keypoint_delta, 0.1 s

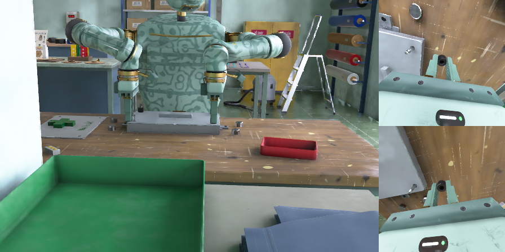R -192 307 1378, 0 100 1, -5 1 -100, 20. L 86 306 1368, 1 100 0, -4 0 -100, 20. Base. Camera 377, 1 24 97, 100 -2 0

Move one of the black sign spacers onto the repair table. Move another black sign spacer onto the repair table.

R500535499499500479501499519 L500535499501499519500500478 B500500500
